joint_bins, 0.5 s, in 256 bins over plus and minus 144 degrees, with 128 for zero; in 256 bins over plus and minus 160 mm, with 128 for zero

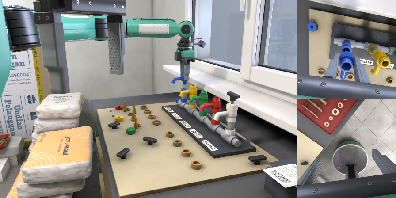R joints 107 23 -89 95 -73 96 -107, 557 -38 344, 0 0 -100, 0 -100 0, 110. L joints 99 90 -101 72 90 -88 22, 438 788 173, 0 0 -100, 65 -76 0, 30. Torso joints 635. Base. Camera 760 -305 403, -40 87 -28, 91 41 -2

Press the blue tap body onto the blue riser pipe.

128 128 128 128 128 128 128 255 125 127 126 127 130 132 127 47 128 128 128 128
